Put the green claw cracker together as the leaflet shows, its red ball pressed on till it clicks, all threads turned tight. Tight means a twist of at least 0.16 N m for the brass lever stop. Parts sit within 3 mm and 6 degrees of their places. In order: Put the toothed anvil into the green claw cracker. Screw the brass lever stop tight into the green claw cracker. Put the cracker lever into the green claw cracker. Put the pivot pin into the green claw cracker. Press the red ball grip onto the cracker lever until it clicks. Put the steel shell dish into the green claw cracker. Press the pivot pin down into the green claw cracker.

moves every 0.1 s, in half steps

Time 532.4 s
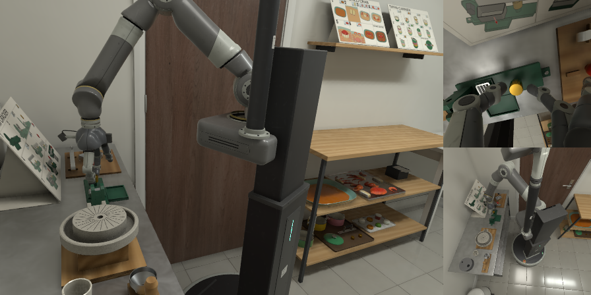C519 R398617498500600500488500599040t500467676i530625657m500530678r470623659e455468513

R477500529
R461500528
R465502540t500507498
R484502549t500509498
R517500547t500510498
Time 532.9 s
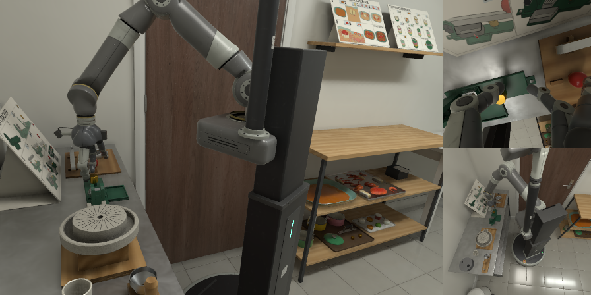C519 R390617508500600500488500599043t500464676i530625657m500530678r470623659e453471518

R542500531
R558500502t500504499
R557502476
R537502458t500496501
R511502450t500493502
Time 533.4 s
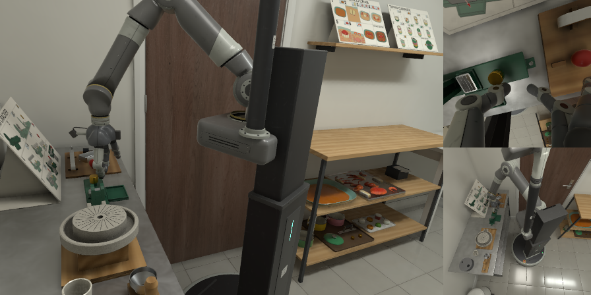C519 R402617508500600500488500599032t500475674i530625657m500530678r470623659e457466518

R481500457t500492502
R458500473t500491502
R439498498500500503500t500492502
R442500515
R474500504
